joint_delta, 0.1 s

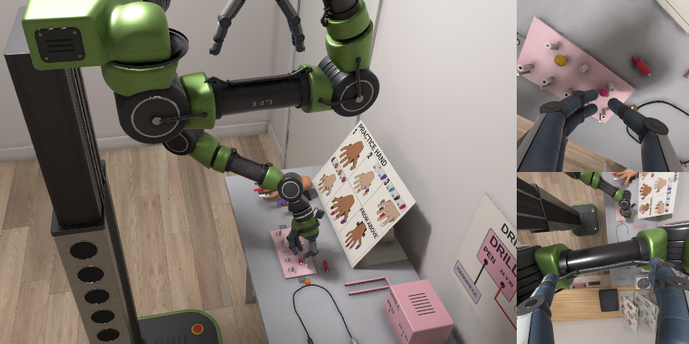R joints -5 81 125 -4 115 2, 277 -198 1628, 0 0 -100, 100 0 0, 126, tips 0 -75 146, 12 74 147, -12 74 147. L joints -28 7 69 29 -44 133, 479 -31 839, 0 0 -100, 51 -86 0, 13, tips 0 16 145, 12 -15 147, -12 -14 147. Torso joints 808. Base. Camera 88 -982 2021, 19 74 -65, 98 -22 3

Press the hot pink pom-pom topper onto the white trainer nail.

L499508479506511492501t500501500i500500500m500500500 B500500500
